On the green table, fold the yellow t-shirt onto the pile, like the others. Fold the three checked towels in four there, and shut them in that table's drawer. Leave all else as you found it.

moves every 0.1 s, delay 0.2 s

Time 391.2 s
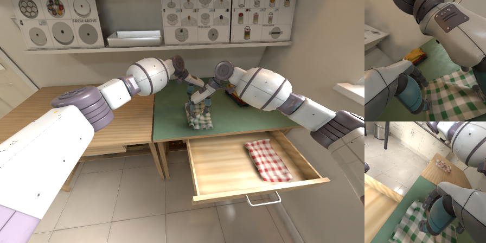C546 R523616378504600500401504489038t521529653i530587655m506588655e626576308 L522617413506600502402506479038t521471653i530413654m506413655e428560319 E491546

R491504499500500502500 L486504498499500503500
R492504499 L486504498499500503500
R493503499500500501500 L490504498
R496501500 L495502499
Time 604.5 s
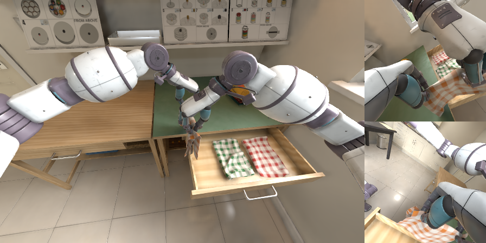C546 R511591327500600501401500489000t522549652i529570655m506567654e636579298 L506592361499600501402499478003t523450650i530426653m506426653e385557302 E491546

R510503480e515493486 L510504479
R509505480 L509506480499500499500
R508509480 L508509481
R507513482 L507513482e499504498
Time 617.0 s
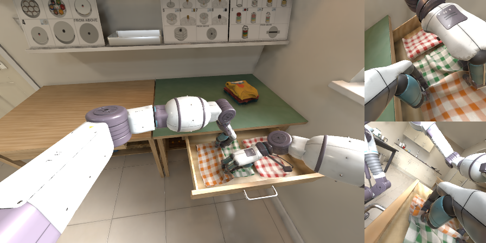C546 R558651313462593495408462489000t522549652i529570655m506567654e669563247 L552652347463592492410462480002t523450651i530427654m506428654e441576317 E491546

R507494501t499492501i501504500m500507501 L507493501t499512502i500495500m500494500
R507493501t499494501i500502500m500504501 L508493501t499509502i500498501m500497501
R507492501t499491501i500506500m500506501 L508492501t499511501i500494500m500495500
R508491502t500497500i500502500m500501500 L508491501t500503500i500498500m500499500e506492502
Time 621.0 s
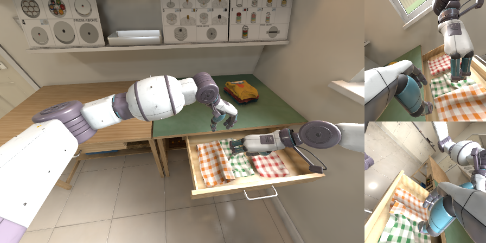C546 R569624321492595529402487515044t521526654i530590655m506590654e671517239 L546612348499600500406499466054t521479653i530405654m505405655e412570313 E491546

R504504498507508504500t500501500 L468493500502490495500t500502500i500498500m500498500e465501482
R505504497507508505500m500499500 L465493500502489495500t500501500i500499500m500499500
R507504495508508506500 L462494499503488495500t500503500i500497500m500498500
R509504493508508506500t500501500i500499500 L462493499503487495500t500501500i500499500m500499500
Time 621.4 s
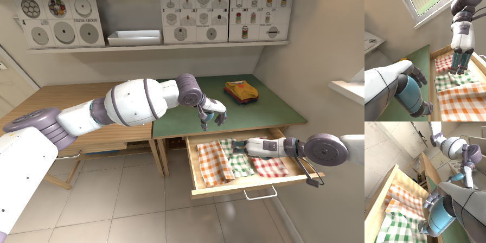C546 R571626321491591542406479525042t521527653i530589655m506590654e668506242 L534609349507600504411508455057t521480653i530404654m505403655e397571306 E491546

R510504490507508506500m500499500 L462493499503487495500t500503500i500497500m500497500
R510505489506509506500 L463494500503488496500t500501500i500499500m500499500e467504474
R510505488506509507500 L464496500503488497500t500503500i500497500m500497500e471502475
R511505488506508508500t500501500i500499500m500499500 L466496500503488497500t500501500i500499500m501500500e474503475
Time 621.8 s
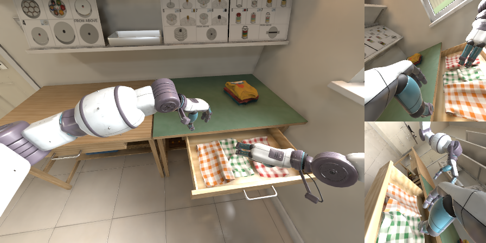C546 R575627319489584553412468534041t522527653i530588655m506589654e668505241 L517606349514599510423517439061t521482653i530401654m505401655e381575294 E491546

R511504486506508508500 L467496500504489497500t500503500i500498500m501498500
R510504483505508508500 L467496500504489498500t500501500i499500500m500499500
R509503481505508509500 L468497500503488498500t500503500i500498500m500497500
R509501481505508509500t500501500i500499500m500499500 L468497501503488498500t500501500i500499500m500499500
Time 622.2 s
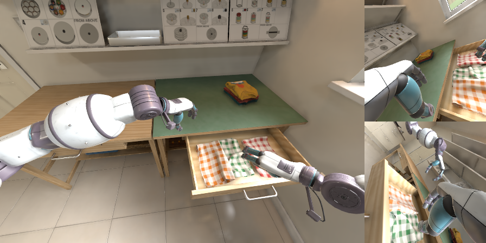C546 R579629314487578561421454541039t522528653i530587655m506588654e668506240 L502604349517597518436525428065t521485653i530399654m506399655e369577283 E491546

R510501479505508509500t500504500i500498500 L469498501503489498500t500503500i500497500m500498500e482501477
R510500476504509510500t500501500i500499500 L471497500503490499500t500501500i500499500m500499500e483499479
R510500474504509511500 L473498499503490499500t500502500i500497500m500498500e486500480
R509501474504508511500 L474498500503490499500t501500500i500499500m500499500
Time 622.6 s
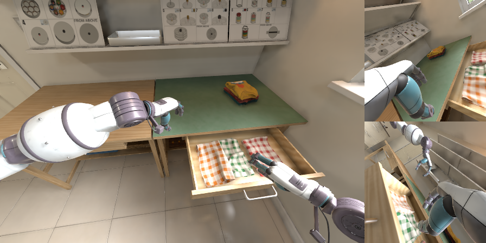C546 R583629305484571569433441545037t522529653i530586655m506587654e669509239 L488602350516595526450530419069t521487653i530398654m506397655e360578272 E491546

R508503475503508510500 L477499500502492499500t500502500i500498500m500498500
R506504477503508510500t500501500m500499500 L481501499502493500500t500501500i500500501m500499500
R505506479504508510500 L484500499502494500500t500502500i500498500m500498500
R504508480504508510500 L486500499502495500500t500501500i500499500m500499500
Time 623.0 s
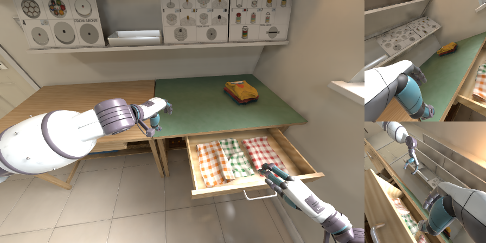C546 R587628295482565574448430549036t522529653i530586655m506586654e671516239 L478601350515594531462534414072t521488653i530396654m506396655e354579264 E491546

R504510482504508510500 L488500500501496500500t500502500m500499500
R503510483504508510500i500499500 L489501500501496500500t500501500
R502511483504509510500 L491501499501497500500
R502512483505510509500 L493500499501497500500m500499500
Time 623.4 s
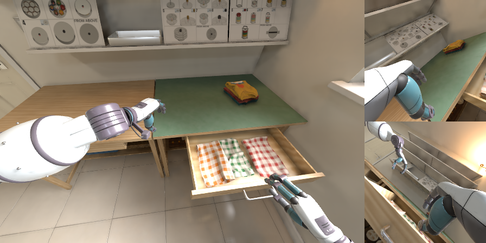C546 R589631285481557580467419549035t522530653i530586655m506586654e673529238 L470601350512593535470537412075t521489653i530394655m506394655e352579259 E491546

R502512485505510509500 L494500500t500501500i500499500
R502513487504509508500 L494500500500498500500
R501514489504507506500 L493500499501497500500m500499500e496496496
R501515491503505503500 L492500499501497500500e496497495
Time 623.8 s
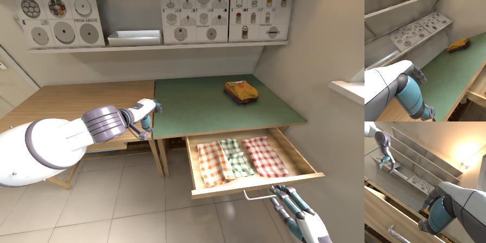C546 R590635278485548586486413547035t522530653i530585654m506586654e673546236 L467601349511592537473538412076t521490653i530394655m506394655e350580256 E491546

R501517493 L491500499501497500500t500501500i500499500e496499494
R500520495500501500500 L490501499501497500500
R500524496 L489501499501496500500t500501500i500499500m500499500
R501526497 L488500499501496500500
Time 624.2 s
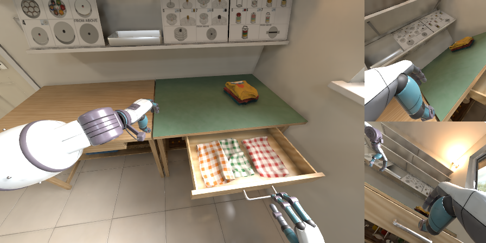C546 R591641274489544589495410543035t522530653i530585654m506586654e672558233 L464601349510592538477540411077t521491653i530393655m506393654e349579254 E491546

R501519498 L492500499
L497500499500499500500
L500500500
hold
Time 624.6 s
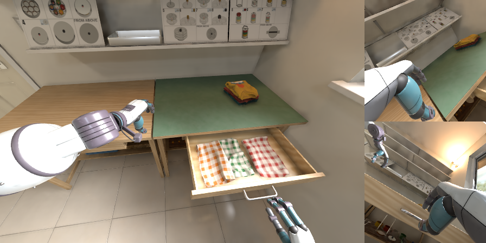C546 R591651272489543589495410543035t522530653i530585654m506586654e671567231 L459601349508591540481541411078t521491653i530393655m506392654e347578250 E491546

hold
R499502503
R499503506
R498505509
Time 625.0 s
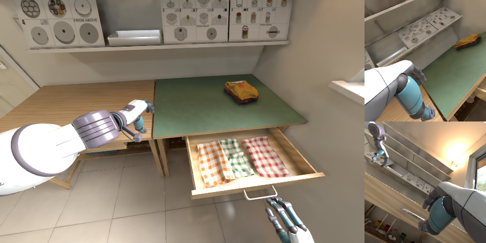C546 R591651272489544589495410543035t522530653i530585654m506586654e671567231 L459601349508591540482541410079t521491653i530393655m506392654e347578250 E491546

R498506510t500501500i500499500
R498506511t500503499
R498506511t500501500
R498506512
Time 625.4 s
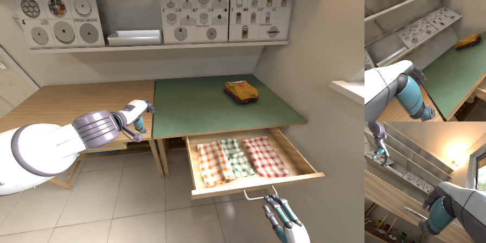C546 R591653276489544589495410543035t522530653i530585654m506586654e670568232 L459601349508591540482541410079t521491653i530393655m506392654e347578250 E491546

R498506511t500504500i500498500m500499500
R498505509t499500500i500499500m500499500
R499504508t499503500i500497500m500496500
R500503505t500503500m500499500
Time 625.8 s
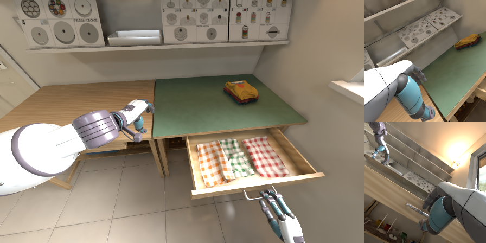C546 R590656281489544589495410543032t522532653i530584654m506585654e670570232 L459601349508591540482541410079t521491653i530393655m506392654e347578251 E491546

R500501502t501509498i500495499m500498499
Rt500501500i500499500m500499500
R500500500500500499500t500502500i500498500
Rt499496501i500502501m500501501
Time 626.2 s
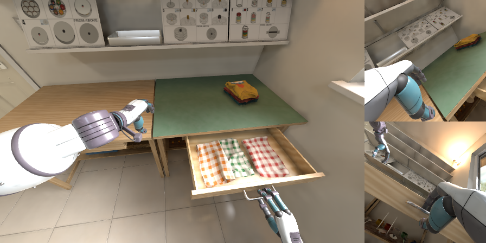C546 R589657283489544589495410543025t522537653i530581654m506583654e670571232 L459601349508591540482541410079t521491653i530393655m506392654e347578251 E491546

Rt500498500i500501500m500501500
Rt499500500i500499500m500499500
Rt500504500i500495500m500495500
hold
Rt500504500i500495500m500495500
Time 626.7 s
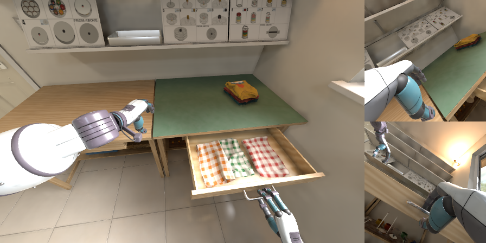C546 R589657283489544589494410543025t521536653i530580654m506583654e670571232 L459601349508591540482541410079t521491653i530393655m506392654e347578251 E491546

Rt500504500i500495500m500495500
Rt500504500i500495500m500495500
Rt500504500i500495500m500495500
Rt500504500i500494500m500495500
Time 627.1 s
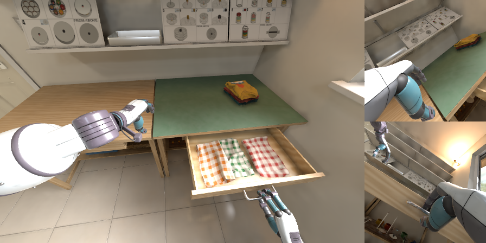C546 R589657283489544589494410543014t522541653i530574655m506577654e670571232 L459601349508591540482541410079t521491653i530393655m506392654e347578251 E491546

Rt500504500i500494500m500495500
Rt500504500i500498500m500495500
R500500500t500504500i500500499m500495500
Rt500504500i500500499m500495500
